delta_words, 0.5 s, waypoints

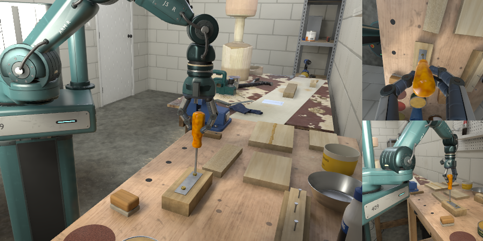R 48 241 654, 1 100 0, 97 -1 -24, 19, tips 0 -17 121, 10 18 122, -10 15 122. Camera 417, 1 33 94, 100 -3 0

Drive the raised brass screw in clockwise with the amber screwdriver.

R left 1 down 4 cw 62 close 15t500524488i500477490m500484493
